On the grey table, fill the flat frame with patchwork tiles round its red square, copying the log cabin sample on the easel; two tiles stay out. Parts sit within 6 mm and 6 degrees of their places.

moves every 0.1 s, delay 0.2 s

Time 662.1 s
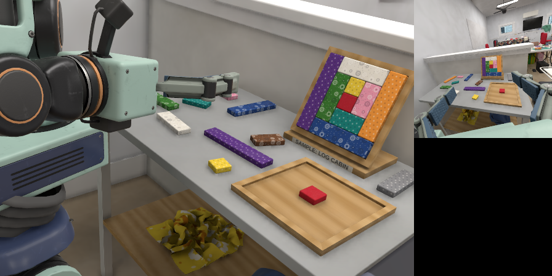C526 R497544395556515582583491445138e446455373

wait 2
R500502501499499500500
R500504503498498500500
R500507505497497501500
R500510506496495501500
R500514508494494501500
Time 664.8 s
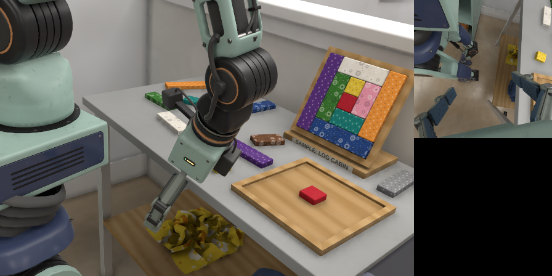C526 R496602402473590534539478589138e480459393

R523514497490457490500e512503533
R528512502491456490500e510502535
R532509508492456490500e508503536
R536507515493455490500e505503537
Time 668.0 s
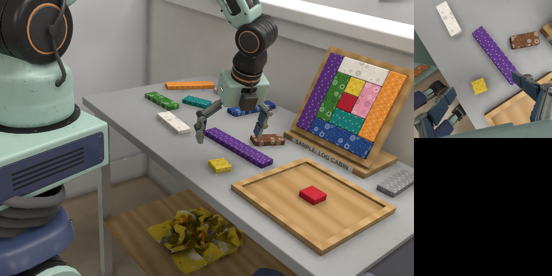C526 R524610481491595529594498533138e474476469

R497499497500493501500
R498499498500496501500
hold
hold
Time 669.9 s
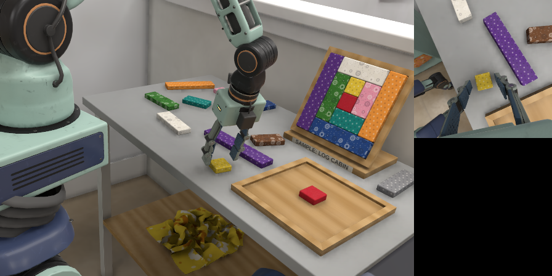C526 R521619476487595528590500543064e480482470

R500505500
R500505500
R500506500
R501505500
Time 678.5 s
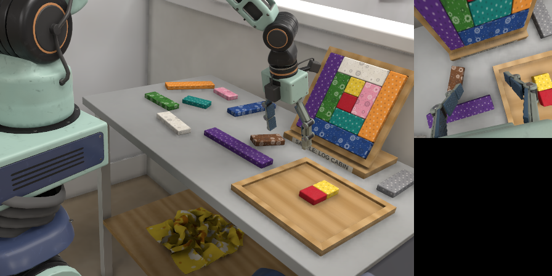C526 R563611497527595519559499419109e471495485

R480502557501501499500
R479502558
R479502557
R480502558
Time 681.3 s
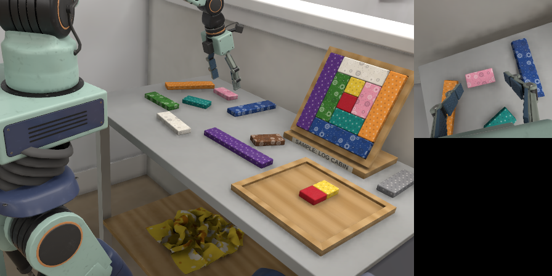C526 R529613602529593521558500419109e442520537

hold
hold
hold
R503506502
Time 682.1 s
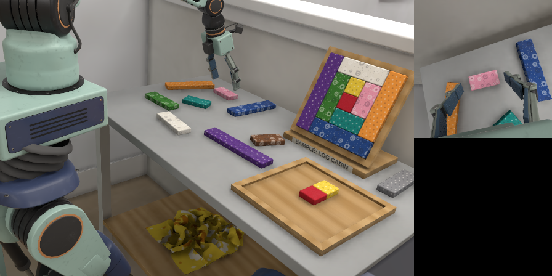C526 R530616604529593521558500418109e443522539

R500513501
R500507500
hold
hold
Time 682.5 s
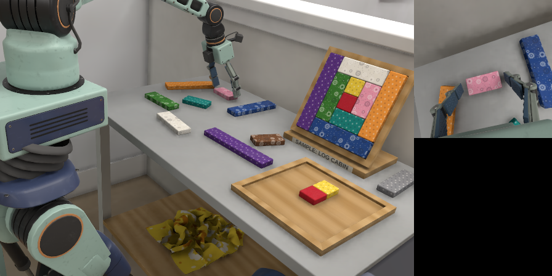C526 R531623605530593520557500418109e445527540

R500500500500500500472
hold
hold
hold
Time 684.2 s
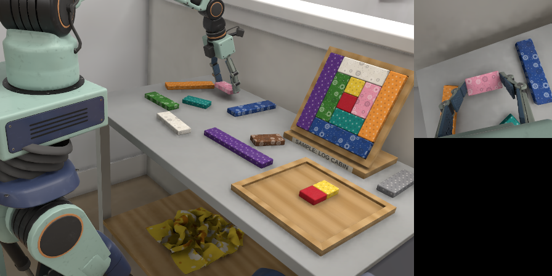C526 R532615603531593520555500417088e443522539

R517500441499516501500
R517501441499516501500
R517500439499516500500
R517501440499517500500
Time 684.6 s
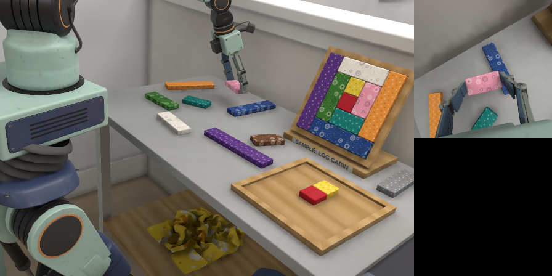C526 R538609581533593514537501407088e440512538

R517500441499517500500
R517501439499516500500
R517501440499516500500
R517500441499516500500
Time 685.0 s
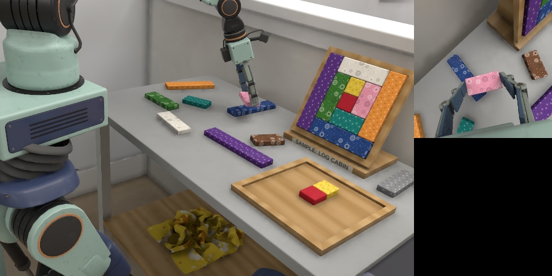C526 R546609555536593505513500401088e442507536

R518500440499517500500
R518500440499517500500
R517501441499516500500
R517501441500516500500
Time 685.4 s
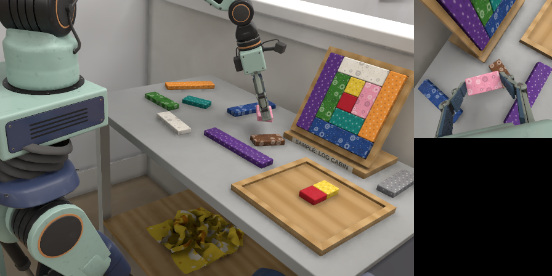C526 R555609529536593496489500401088e450506534

R518500441500516500500
R517500441500516500500e528509490
R517500441499516500500
R517501441499516500500
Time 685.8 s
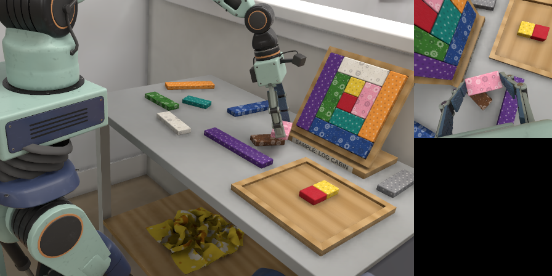C526 R563610504534593488465500406088e461507530

R518501441499515500500
R518501440499515499500
R518500441500516499500
R517500443500516500500
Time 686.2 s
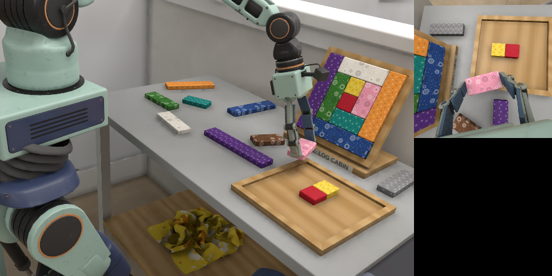C526 R571610478529593479444499417088e475511524

R517502444500515500500
R515505448500514499500
R510511465500509499500
R505516483499504499500
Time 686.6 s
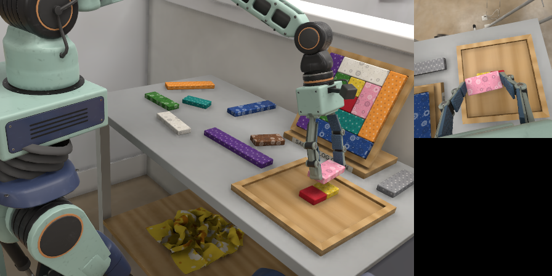C526 R579610453523593473426499433088e490517514

R502511496499501499500
hold
hold
hold
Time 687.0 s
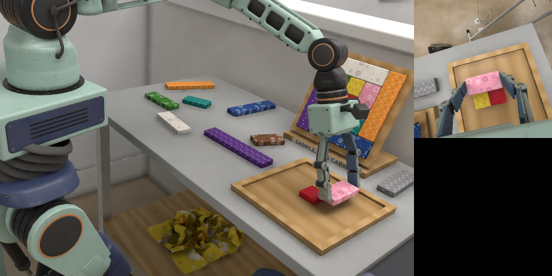C526 R582616443522593471420499440088e496522508

hold
R499501499
R499501497
R500502497
R500502498
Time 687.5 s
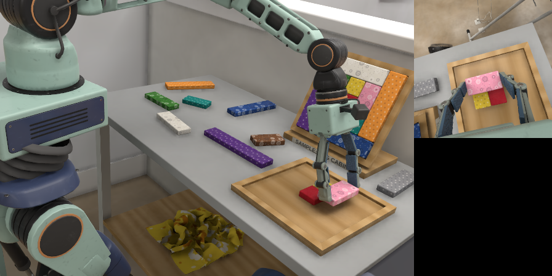C526 R582616443522593471420500440088e496522508

R500504499499500500500
R499505499
R500506501
R499505501
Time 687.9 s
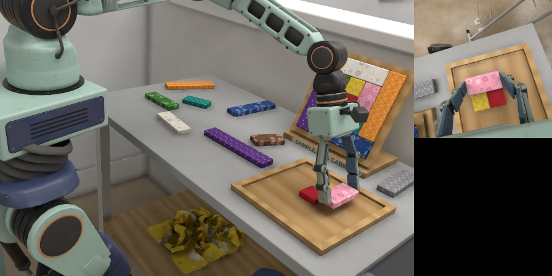C526 R582617442522593470420499440088e497522508

R499505501
R499504501
R499504500
R500504500
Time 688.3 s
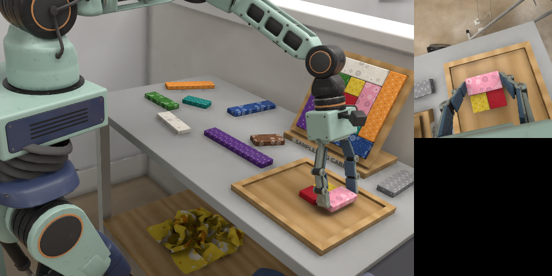C526 R582619442522593470420499440088e497524508

R500503500
R500502500
hold
hold
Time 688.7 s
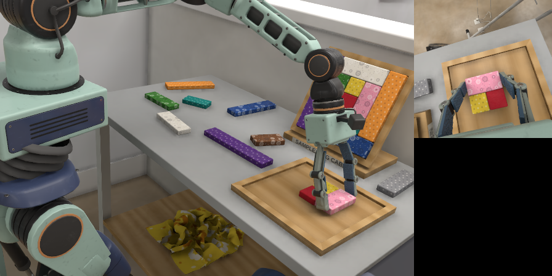C526 R582621442522593470420499440088e497524508

hold
R500500501500500500510
hold
hold
hold
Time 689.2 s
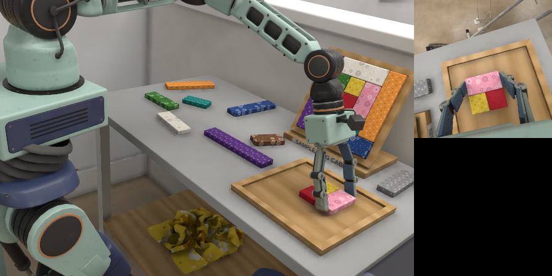C526 R582621442522593470420499440088e497525508

hold
hold
R500490500
R498480503500500500511
R490474517500498500500
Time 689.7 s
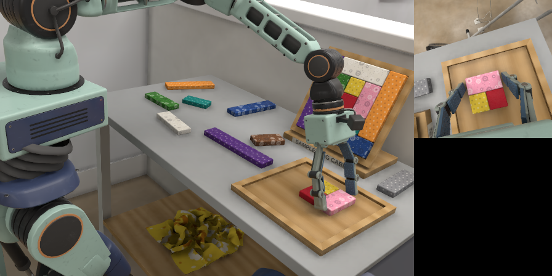C526 R582621442522593470420499440098e497525508

R482476535500495500500
R475485548500491500500e465481531
R472496553500487501500e462486531
R471501554500485501500
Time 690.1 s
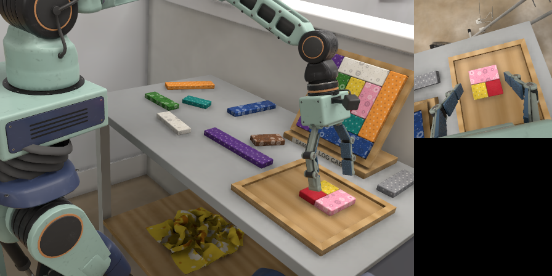C526 R577611450523593471422500437109e490517514

R470501555500483501500
R470501554500481501500
R471502552500479501500
R471502553501478501500
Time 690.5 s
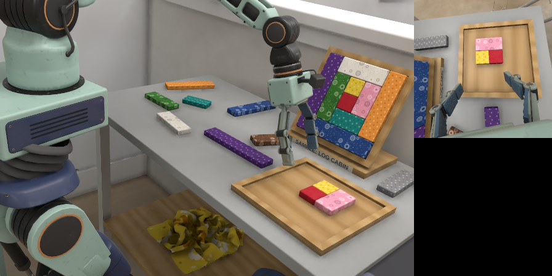C526 R564610473529593477438500421109e472509526

R472501552501478501500
R471501553500477501500e467482505
R471501552500476501500e469484503
R472501553501476501500e473483500
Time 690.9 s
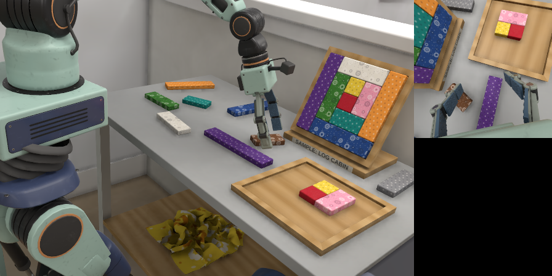C526 R551611495534593488467500406109e456500529

R472501551501476501500e477483498
R472501552501475501500e480485497
R472501552500474501500
R473501552500474500500
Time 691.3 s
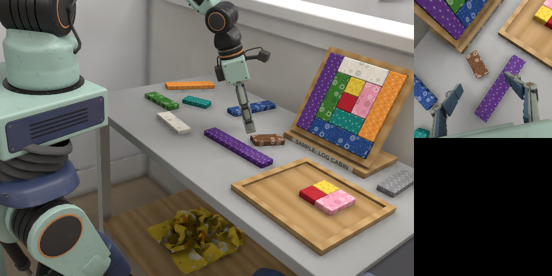C526 R538611518535594500503499400109e444493529

R473501552501474500500
R473501552501474501500
R474500551500474501500
R473501552500473501500e492501501
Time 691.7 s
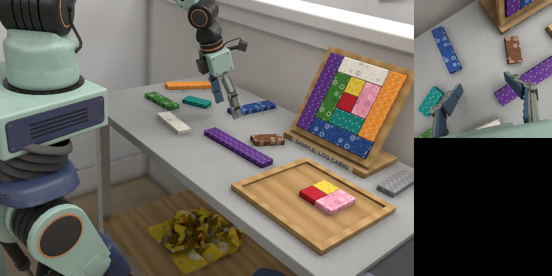C526 R525612540532594514541499409109e437488528

R473501552501473501500e494503502
R474501550501474501500e496504503
R476501547501475501500
R482501536500481500500
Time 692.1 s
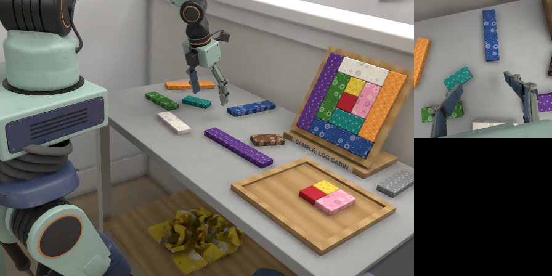C526 R513612562523594524574499432109e433489528

R488500524500488500500
R494499511501494501500
hold
R501500500
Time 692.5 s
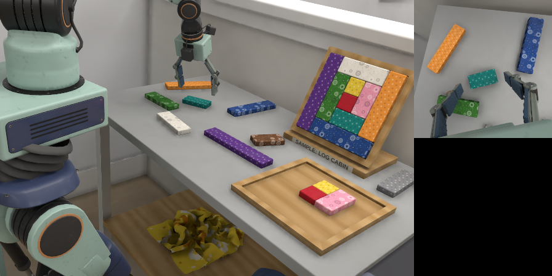C526 R505613578515594529590499456109e432491530

hold
R500501500
R502506500500501500500
R503512501500502500500
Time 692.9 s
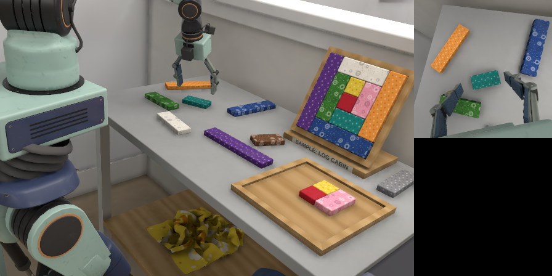C526 R504613579514594530591500458109e433491530

R503517502
R502519502
R502518500
R501514500
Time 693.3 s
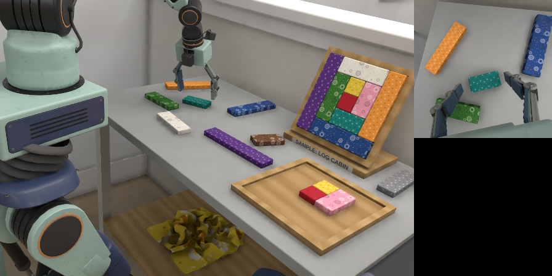C526 R505618580514594530590501456109e434494531

R500507500
hold
hold
R500500500500500500472
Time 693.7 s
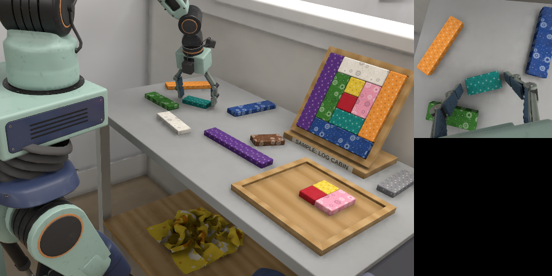C526 R506623579514594530590500456109e436497533

hold
hold
hold
hold
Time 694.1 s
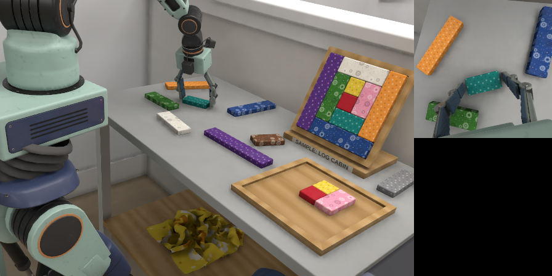C526 R506623579514594530590500456093e436497533

hold
R500500500500500500492
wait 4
R500490500
R501480498
R505468487
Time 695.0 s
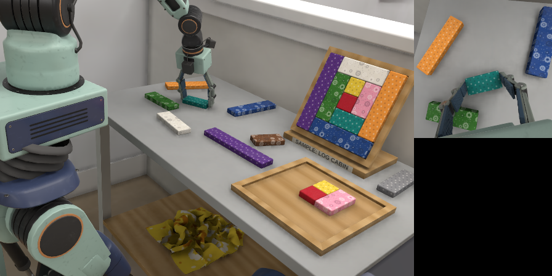C526 R506623579514594530590500456088e436497533

R510464474500501500500
R516474458500501500500e506475484
R521490447
R523500443500501500500
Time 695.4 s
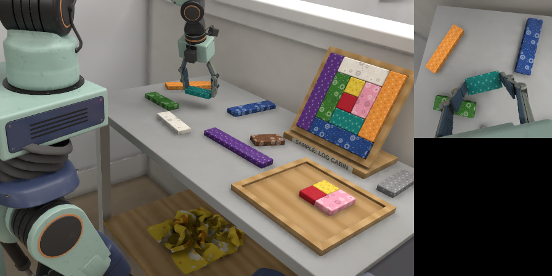C526 R508611574515594531590500456088e435488528

R523501440499503500500
R522501441499503500500
R522501441499503500500
R523500441500503500500e526497487
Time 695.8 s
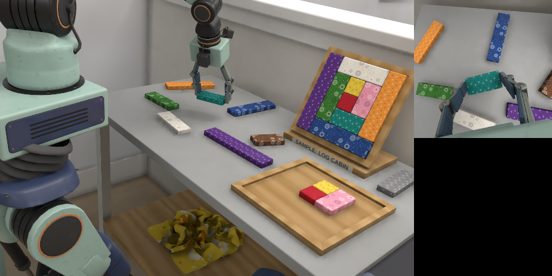C526 R518609550515594530589500454088e445481521

R522500442500504500500
R522501442499505500500
R523501442499505500500
R522501442499505500500
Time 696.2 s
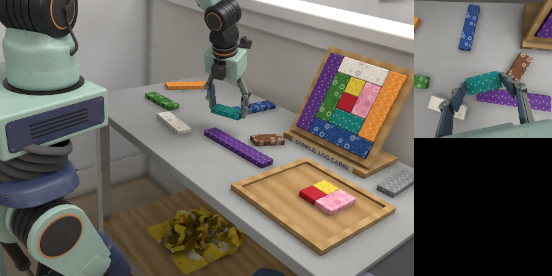C526 R528609525517594530586500450088e457479516

R522500441499506500500e530506485
R522500441500506500500e531509484
R522501442500507500500e532510481
R522501441500507500500e531510478
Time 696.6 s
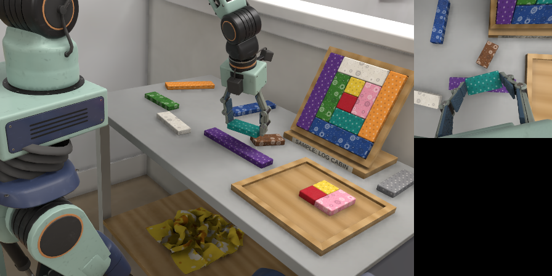C526 R538609500519594527582500443088e470480509

R522500443500507500500e530510477
R522500441499508500500e530512476
R523500441499508499500e529513474
R522501442500509499500e527514472
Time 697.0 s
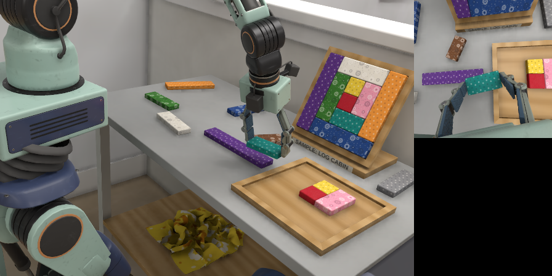C526 R548610475521594526576501435088e484485500

R522501443500509499500
R521502444499509500500
R519505449499509500500
R512512467500506499500
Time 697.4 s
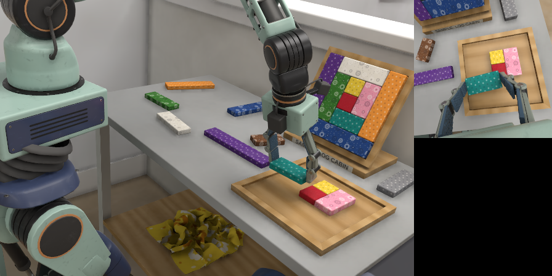C526 R558610450525594523567501426088e497491488

R505516485500503499500
R502511496
hold
hold
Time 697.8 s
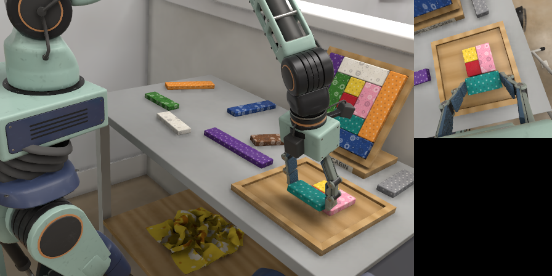C526 R564615435526594521560501420088e504497479

hold
hold
R499502501
R499504503
R499505503
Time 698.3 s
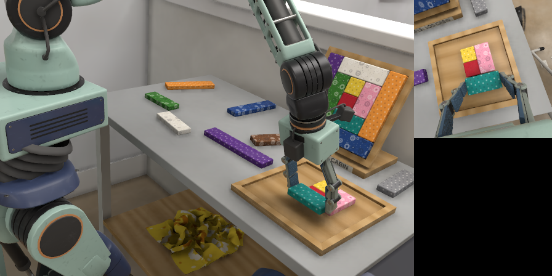C526 R564615435527594520560500420088e505498479

R499506501
R499506500
R500505500
R501505500
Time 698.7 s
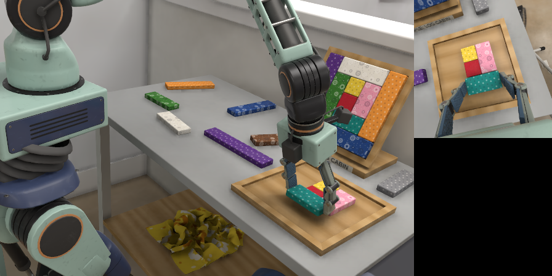C526 R564617436527594520560500420088e505499480

R501504501
R501504501
R501504501
R501504500
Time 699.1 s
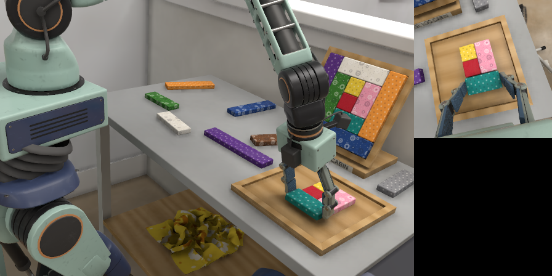C526 R564620436527594520560500420088e506500479

R500503500
hold
hold
hold
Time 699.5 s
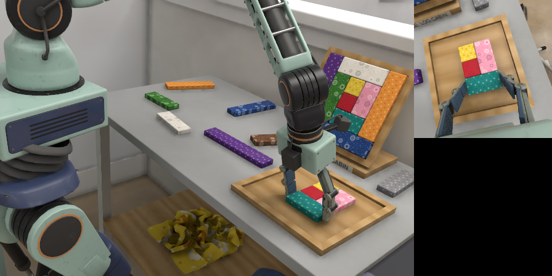C526 R564621436527594520560500420088e506501479

R500500500500499500510
hold
hold
hold
hold
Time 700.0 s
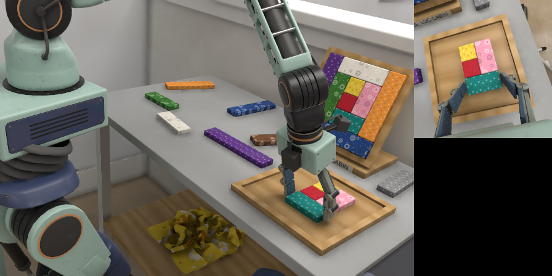C526 R564621436526594520561500421098e506501479

hold
R500490501e497496505
R498479504500499500466
R489474518499494500500
R479476534500489500500
